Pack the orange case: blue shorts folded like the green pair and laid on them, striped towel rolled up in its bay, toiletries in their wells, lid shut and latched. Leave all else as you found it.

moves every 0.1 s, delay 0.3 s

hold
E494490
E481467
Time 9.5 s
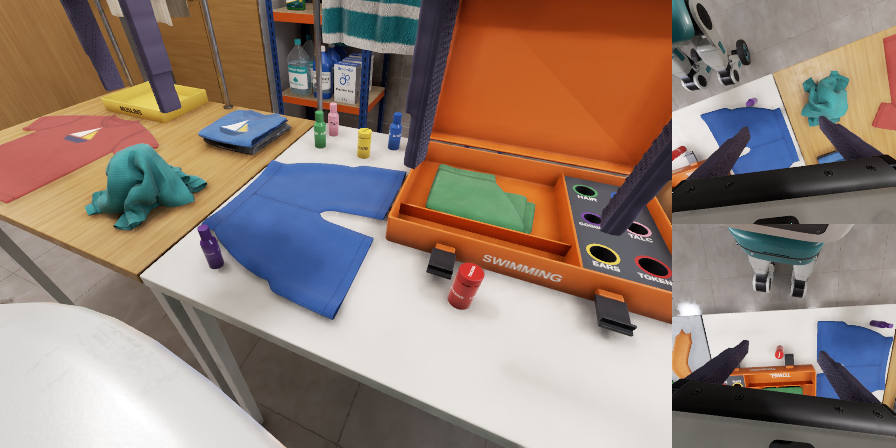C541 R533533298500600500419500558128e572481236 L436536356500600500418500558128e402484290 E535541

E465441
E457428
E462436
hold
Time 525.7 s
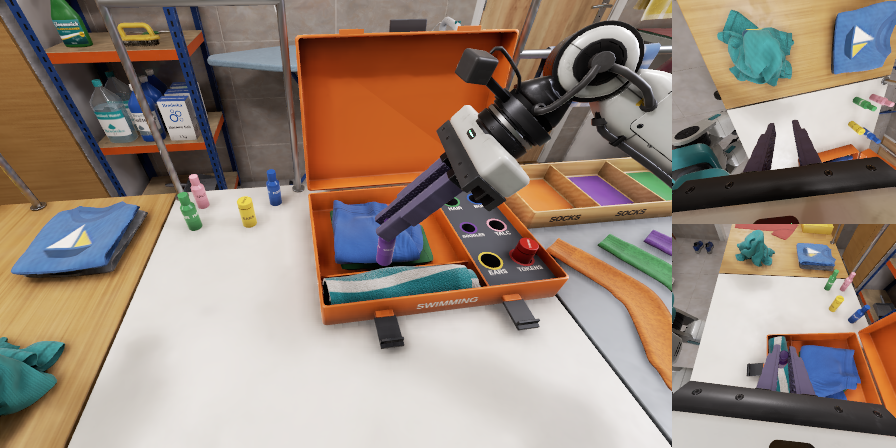C542 R517573328438579503505500600015e613552286 L407564292525596516489486598031e364536222 E495542

R528502524500503500500
R528503524500502500500
R527504523500502500500
R525504522
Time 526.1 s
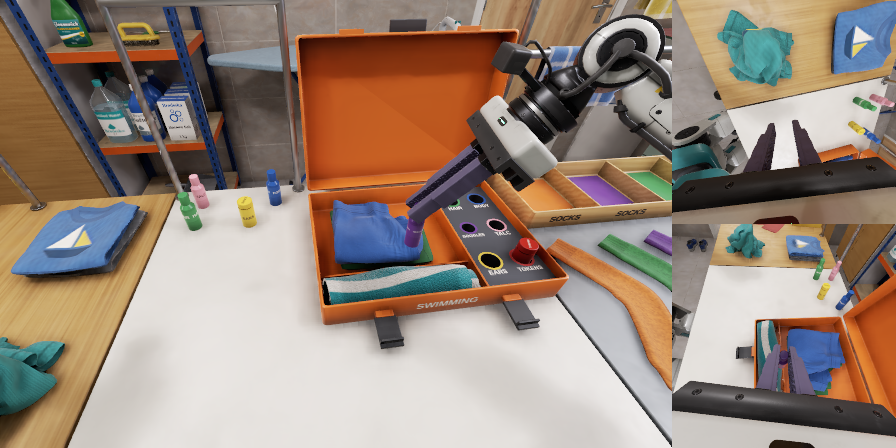C542 R531574340439579505508500600015e616552284 L407564292525596516489486598031e364536222 E495542

R523504521501502499500
R520504519501503499500
R519504517
R517505516500502500500
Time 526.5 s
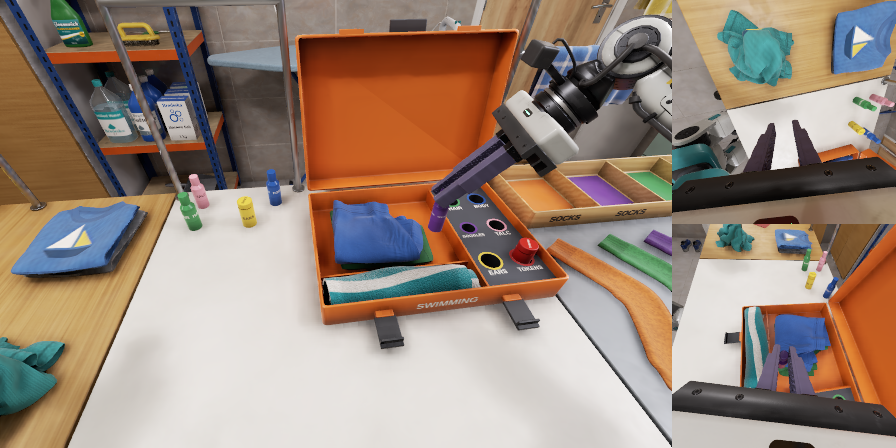C542 R544575350438578506511501599015e616551284 L407564292524596516489486598031e364536222 E495542

R514506515
R513508514500501499500
R513509514500501499500
R511510513
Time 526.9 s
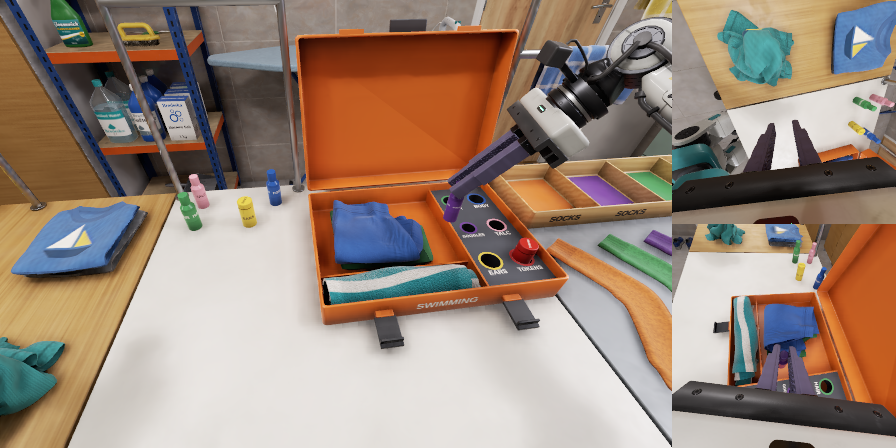C542 R552577358439579508514500599015e614550285 L407564292524596516489486598031e364536222 E495542

R510511511501502500500
R509512510
R508511509
R504507506500501500500
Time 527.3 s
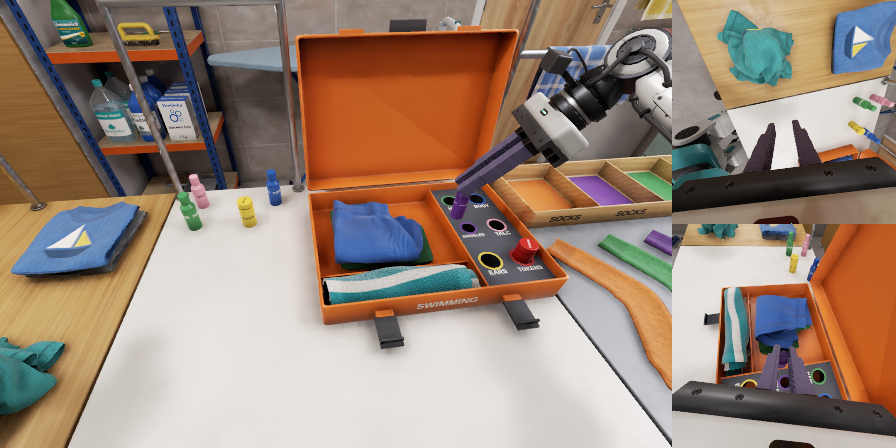C542 R557581364439579509515501599015e611550288 L407564292524596516489486598031e364536222 E495542

hold
hold
R505501499
R510503499
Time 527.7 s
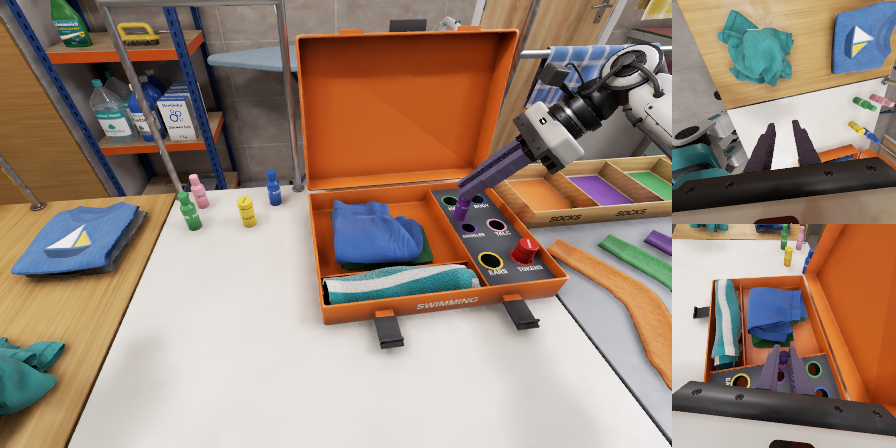C542 R561586368439579510517500599015e610551289 L407564292524596516489486598031e364536222 E495542

R511504499
R510504500
R508504500
R506503499
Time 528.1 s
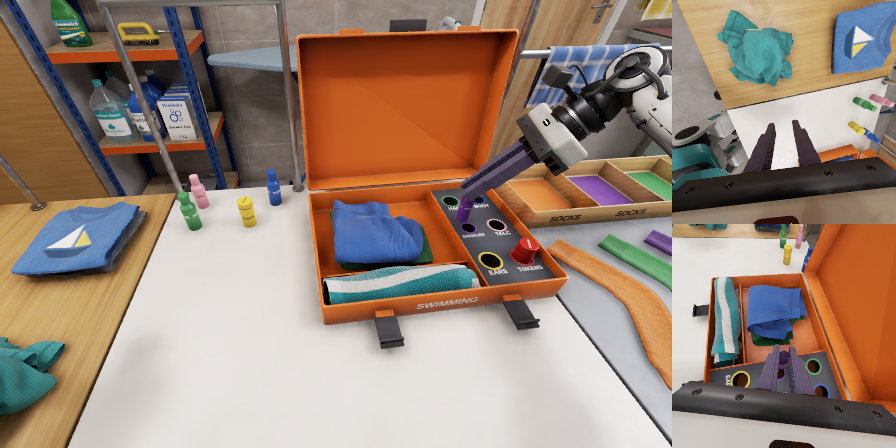C542 R563586368439579511517500598015e611551288 L407564292524596516489486598031e364536222 E495542

R504504499
R502504500
R501504500
R501504500
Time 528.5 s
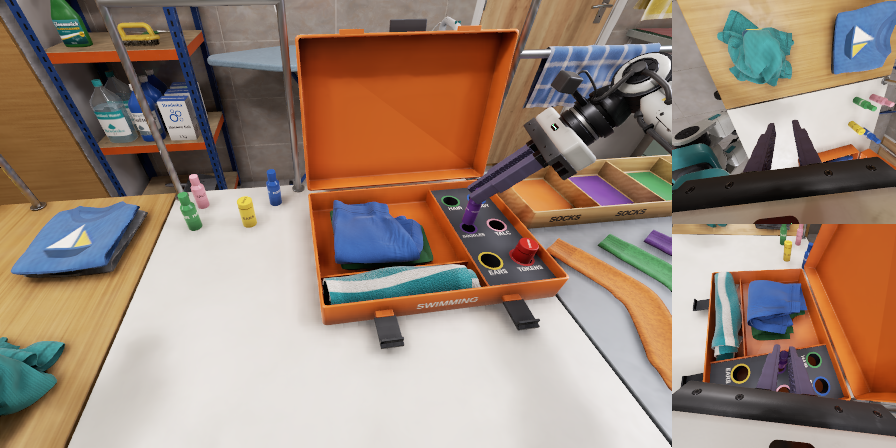C542 R567588368439579511517500598015e612552287 L407564292524596516489486598031e364536222 E495542

R501504500
R501504500
hold
R500501500
